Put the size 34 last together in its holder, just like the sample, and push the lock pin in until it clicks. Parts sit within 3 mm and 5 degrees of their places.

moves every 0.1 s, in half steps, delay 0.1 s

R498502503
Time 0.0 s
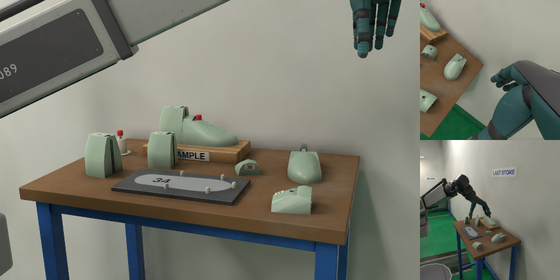C515 R565516436499600500530500595093t515490622i521603619m504605623r487605619l472601598e534474411

R497508515500506500500t500504500i500497501m500496500r500496500l500498501
R496518529500516500500t500505500i500496501m500495500r500495500l500497502
R495528545500526500500i500496501m500495500
R494536557500532500500t500504500m500496500r500497500
R493538561498536499500t500502500l500498501
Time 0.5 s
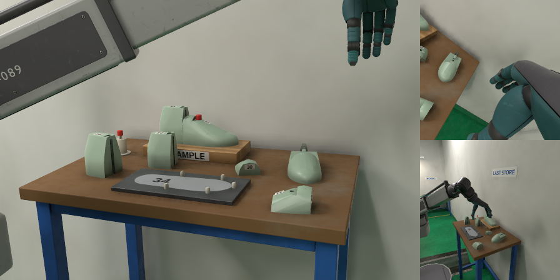C515 R564520443499600501543500590089t515495622i521599620m504600623r487600620l472599600e531478415

R492538563498536499500
R492540563500536497500i500499501
R493542564501536498500t500501500i500498501m500499500r500498500l500499500
R493542564501538498500i500499501m500499500r500499500l501500500
R493542564500538500500m500501500
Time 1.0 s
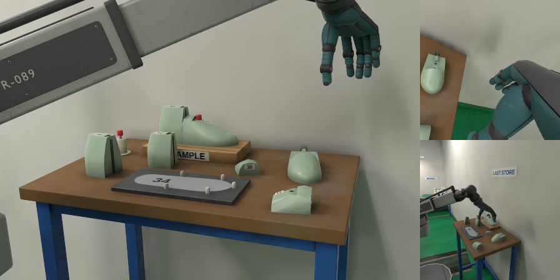C515 R563531459499600501571500570086t515497622i521598621m504598623r488598620l472596601e521487432

R492544563498536499500m500501500r500501500
R492544563498536499500
R492544563501536498500
R493546564501536498500l499500500
R492546563498536499500
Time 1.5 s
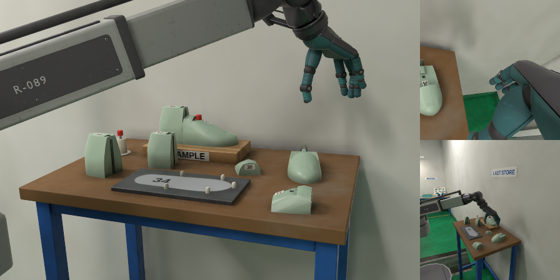C515 R561542475500600501591500542085t515497622i521598621m504598623r488599620l472597601e513497452

R492548563498536499500
R492548563500536500500
R493550564500536500500
R493550564500536500500
R493550561500536500500
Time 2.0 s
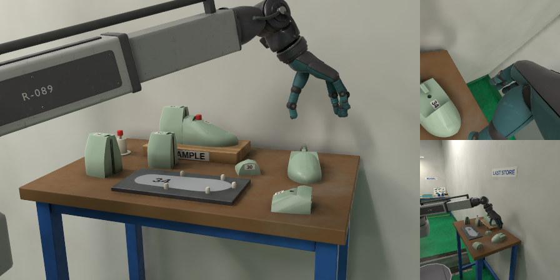C515 R560555492500600500600500508085t515497622i521598621m504598623r488599620l471597601e509508473

R493548559498534499500
R493548554498530499500
R495544541500524500500
R497536525500514500500
R499522512500506500500
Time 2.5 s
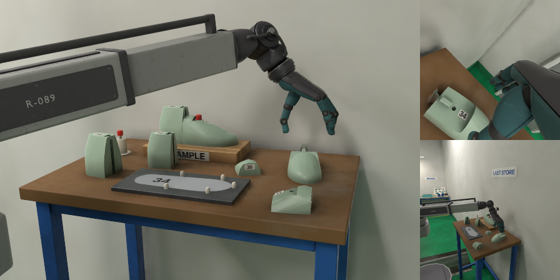C515 R559567504500600500598500481085t515497622i521598621m504598623r488599620l471597601e508519493

R498510506
hold
R498502503
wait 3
R498504506
hold
hold
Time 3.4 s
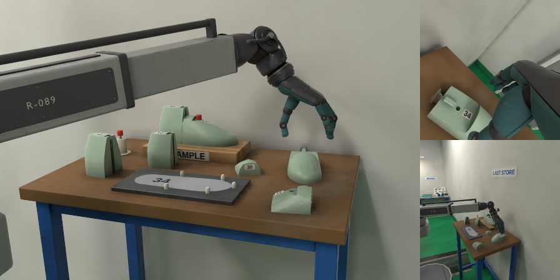C515 R558569505500600500598500480085t515497622i521598621m504598623r488599620l471597601e508521495

R498506503
R494520501
R494538498
R494554498
R496562499t500501500i500498500m500498500r500499500l500502499
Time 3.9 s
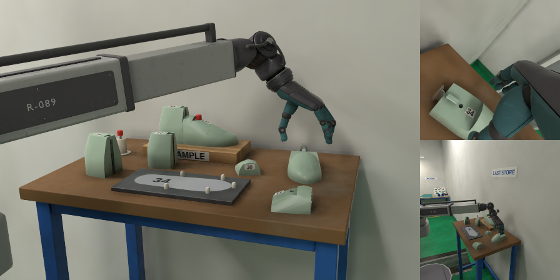C515 R558573505500600500598500480085t515497622i521598621m504598623r488599620l471597601e508524494

R497560500t500505500i500495501m500495500r500496500l500499500
R497556500t500508500i500492502m500492500r500492500l501496502
R498540503t500511500i500492502m500490500r500490500l501495503
R498524503t500511500i500491501m500489500r500489500
Rt500505500m500494500r500490500l500495502
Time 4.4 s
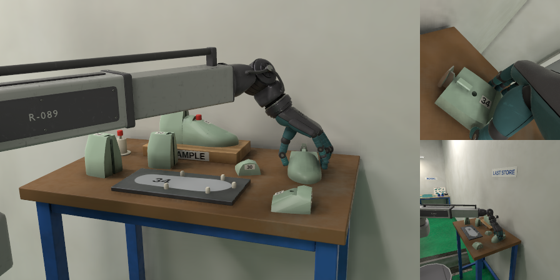C515 R557587504500600500598500480070t515505622i521590623m504590623r488591620l472594602e507537494

R499508502i500496500m500499500r500501500l500493503
Rt501517500i499492501m500497500r500499500l500493502
Rt502529497i499486501m500494500r500498500
Rt502531496i499484501m500492499
R499506504499500502500t502532495i500482500m500489499l500499501
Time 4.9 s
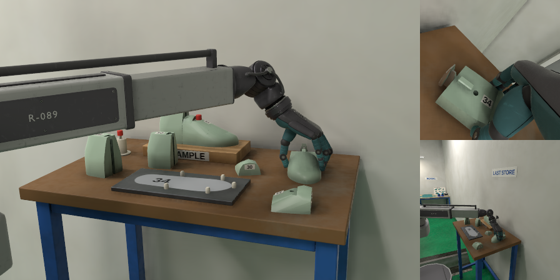C515 R557588504500600500598500480067t515506622i521588623m504589623r487587620l472585605e507537494

R500502503l500498501
R499496502500500500500i500482500
R498490503t502532494r500497500
R498484503
R499488502
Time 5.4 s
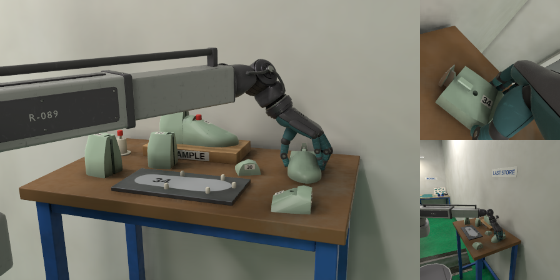C515 R557587504499600500598501480066t515507623i521587623m504588623r487587620l472583606e507536494

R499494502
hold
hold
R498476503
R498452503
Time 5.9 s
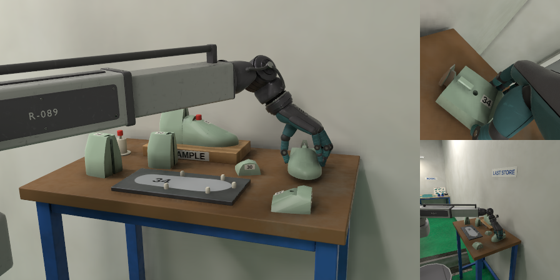C515 R557585504499600500598501480066t516507623i521587623m504588623r487587620l472583606e507534494

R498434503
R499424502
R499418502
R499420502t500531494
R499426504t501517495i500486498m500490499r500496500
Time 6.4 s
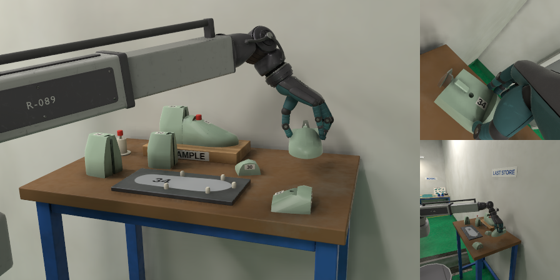C515 R557567504499600500598501480040t516524620i521577624m504582623r487585620l472583606e507519494

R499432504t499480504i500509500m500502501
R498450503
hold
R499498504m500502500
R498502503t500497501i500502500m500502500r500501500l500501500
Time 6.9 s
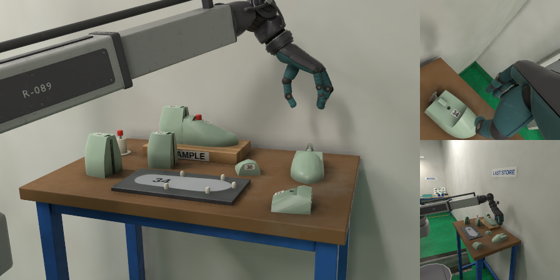C515 R557551504499600500598501480047t515517622i521579623m504580623r487581620l472583606e507506494

R499520502500502500500t500495501i500505500m500505500r500504500l500504499
R503548502500506500500t500492500i500508500m500508500r500508500l500507498
R507572505500508500500t500490500i500510499m500510500r500510500l500508497
R508586506500508500500t500489499i500510498m500511499r500511500l500508497
R507578505500508500500t500490500i500510498m500510500r500509500l500508497
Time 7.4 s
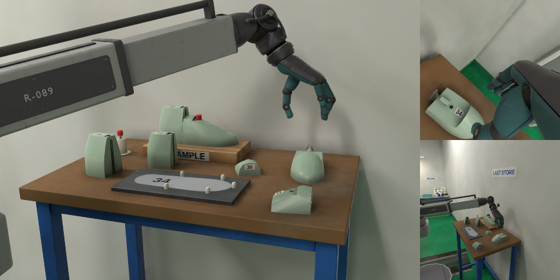C515 R558560504499600500597501476065t515507622i521588623m504588623r487589620l472589604e508513495

R505558503500508500500t500493500r500506500
R502536504i500503499
hold
R499504502
hold
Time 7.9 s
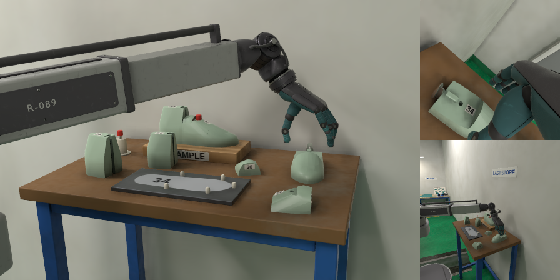C515 R559573505499600501596501471085t515497622i521597621m504598623r487598620l472597601e510524496

hold
R498512503
R499526504
R499542504
R499552504i500496501r500501500
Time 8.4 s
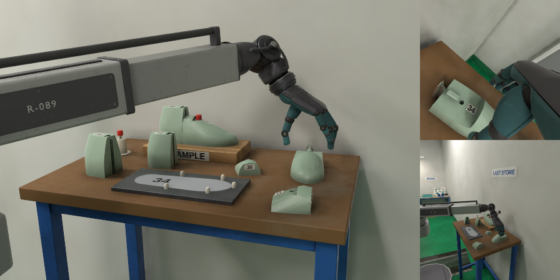C515 R559575505499600501596501471086t515497622i521597621m504598623r487598620l472597601e510526496

R498552503t500503500i500484502m500497500r500498500l500497501
R499546502t500507500i500484502m500494500r500494500l500494502
R499536502t500510500m500490500r500490500l500492503
R499524502t500511500i500497501m500489500r500490500l500496502
R498512503t500499500m500489500r500490500l500498501
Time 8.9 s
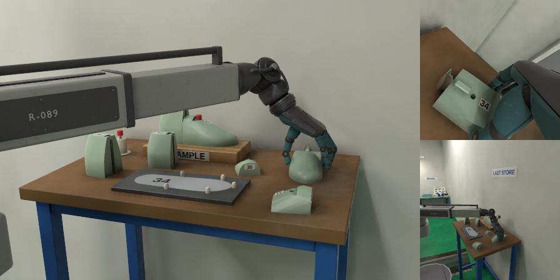C515 R559587505499600501596501471071t515501622i521583623m504592623r487593620l472591603e510536496

Rt501506501i500493500m500501500r500492500l500496501
R500508503t501518500i500486499m500501499l500493502
Rt502532497i499481498m500498499
Rt502533496i499481498m500495499
Rt502534495i499477498m500492500l500498501
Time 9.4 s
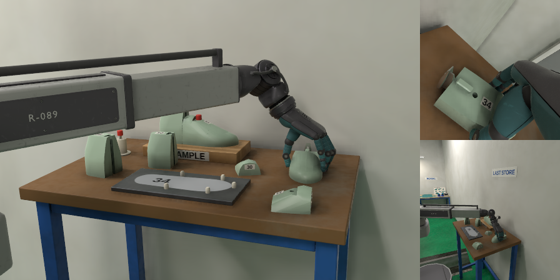C515 R559588505499600501596501472068t515502623i521584623m504587623r487584620l472584606e510537496

R500502503l500497501
R500496503i500476498
R499490502
R499484502
R498486503
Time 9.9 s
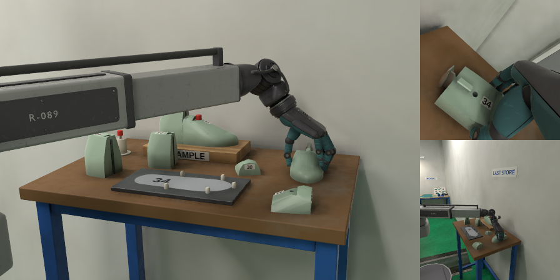C515 R560587505499600501596502471066t515504623i521585623m504586623r487585620l472580607e510536496

R498494503
R499496502
R499498502
hold
R498488503
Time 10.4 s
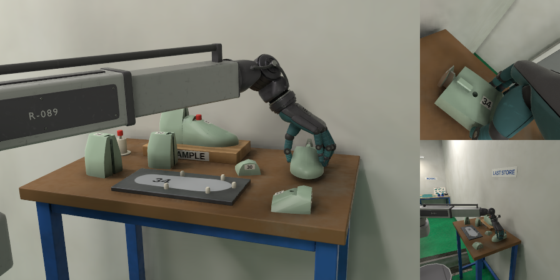C515 R559585505499600501596501471066t515504623i521585623m504586623r487585620l472580607e510534496

R498468503
R498450503
R499438502
R499430502
R499428502
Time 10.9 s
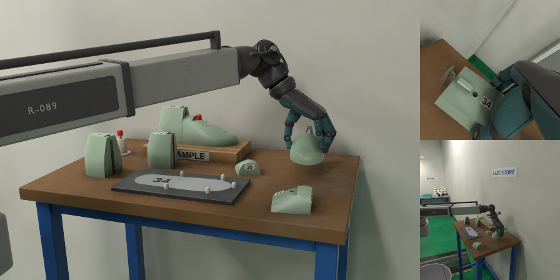C515 R559575505499600501596501471066t515504623i521585623m504586623r487585620l472580607e510526496

R499430504
R499434504
R498444503
R498462503
R498478503
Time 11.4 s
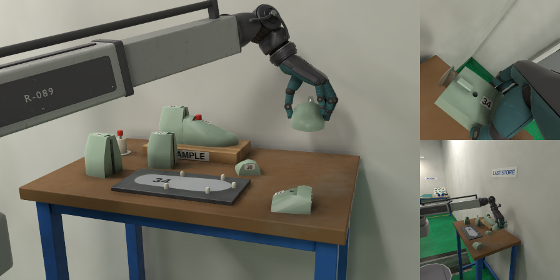C515 R559557505499600501596501471066t515504623i521585623m504586623r487585620l472580607e510510496

hold
hold
hold
hold
B499501502
B494507511
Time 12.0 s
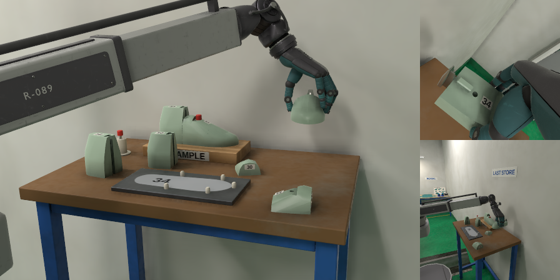C515 R559554505499600501596501472066t515504623i521585623m504586623r487585620l472580607e510507496

B485517526
Rt500531494i499475497r501496500 B475527541
B469533551
B467535555
B469532552
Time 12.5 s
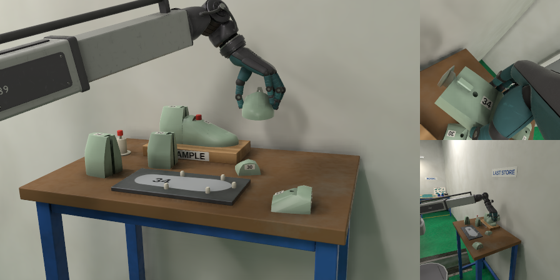C515 R526553519499600500599501485066t515505623i521585623m504587623r488585620l472580607e484507503

R510502499500500500500 B475525541
B484517527
B493507512
hold
hold
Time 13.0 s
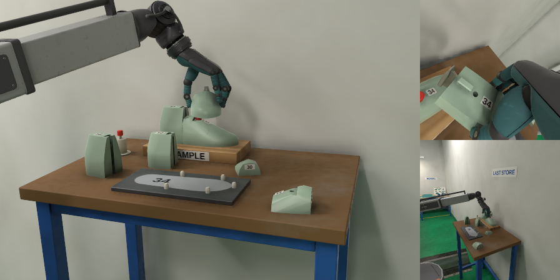C515 R500554528499600500600501495066t515505623i521585623m504587623r488585620l472580607e457508506

hold
R497496487500490500500
R496498474500480500500
R496500464500472500500
R495504457500466500500
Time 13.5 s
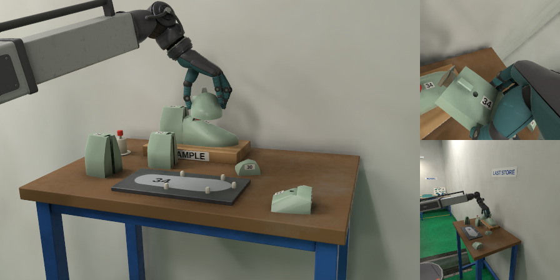C515 R500554524499600500600501505066t515505623i521585623m504587623r488585620l472580607e457508502

R495508451500462500500
R494510450500460500500
R492512451500462500500
R492514451500462500500
R495516451498462501500
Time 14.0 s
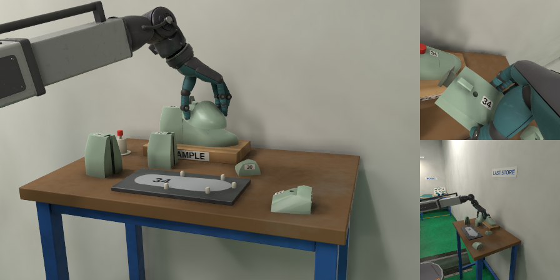C515 R499557511499600500592501540066t515505623i521585623m504587623r488585620l472580607e457511481

R495518451500462503500
R495520451501462502500
R495522451500462500500
R495526451498462501500
R494528453498462501500
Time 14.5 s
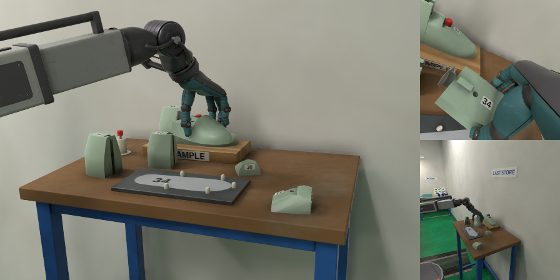C515 R498563497499600499571501570066t515505623i521585623m504587623r488585620l472580607e460516462

R494528453498462501500
R495530451498462501500
R495534454500464500500
R496534461500468500500
R496530474498478501500
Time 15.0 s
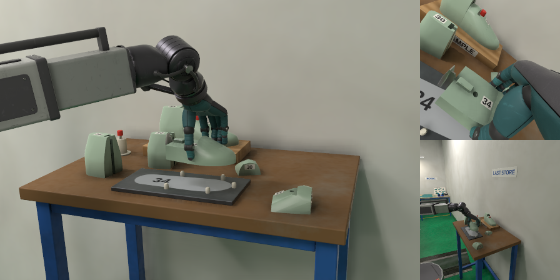C515 R496572484499600499542501591066t515505623i521585623m504587623r488585620l472580607e466523447

R498522486498490501500
R497512497
hold
R500498503
hold
R498498501499498498500
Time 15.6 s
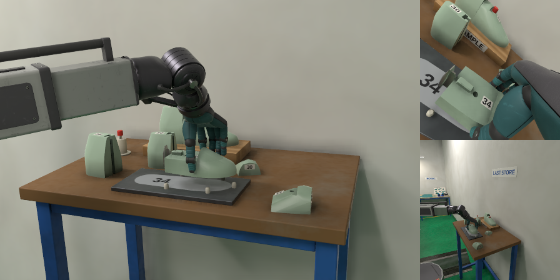C515 R496577481498600498536502593066t515505623i521585623m504587623r488585620l472580607e468527443

R498498501i499474497m501492498
R497504505
R491512511
R486520512499500498500
R488522510
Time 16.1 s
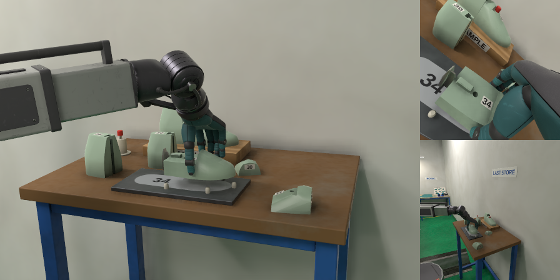C515 R495579482499600498535502594066t515505623i521585623m504587622r488585620l472580607e467529444

R492522509499500498500
R495520507
R497516503
R498512501
R500508503
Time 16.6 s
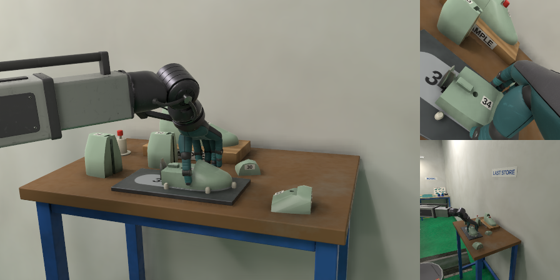C515 R493585483500600497535503594066t515505623i521585623m504587622r488585620l472580607e465533445

R500502503
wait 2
Rt500516499i500487500m500496500r500498500
Rt500501500i500501500m500501500r500501500
Rt500499500l500501500
Rr500501500
Rt500499500i499500500m500501500r500501500l500502500
R498498501i500501500r500502500
R498488501t500496499i500505500m500505500r500505500l500505499
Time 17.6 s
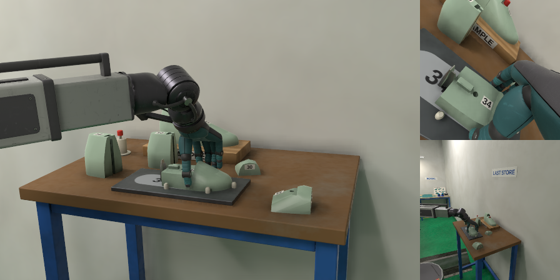C515 R493585483500600497535503594071t515502623i520587622m504588622r487587620l472581607e465534446

R498474501t500496499i500508499m500508500r500508500l500509497
R500456503t500494499i500509498m500510500r500511500l500513496
R500442503t500497500l501509497
R498444501m500502500r500503499l500507497
R498458501
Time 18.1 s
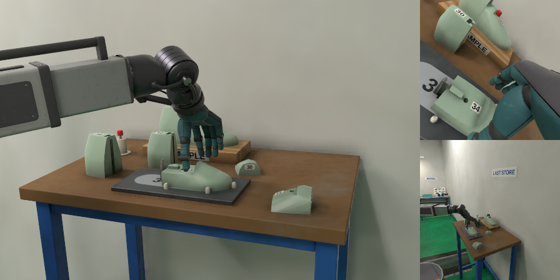C515 R493574483500600497535502594087t515496622i521598621m504599622r487599620l472594602e465527445

R500478503
Rt500501499
R500500503
Rt500501500
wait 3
R500498503
hold
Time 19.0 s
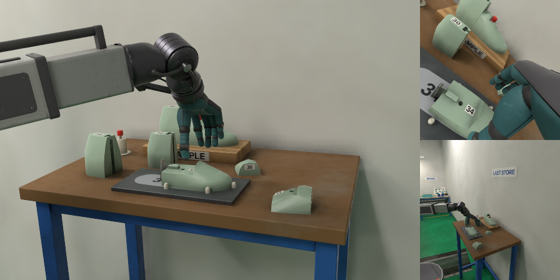C515 R493570483500600497535503594086t515497622i521598621m504598622r487598619l472597601e465522445

hold
hold
R487482509t500503500i500497501m500495501r500496500l500497501
R469466519498502501500t500504500i500496501m500494500r500494500l500496502
R447456530497504503500t500504500i500495501m500495500l500498501
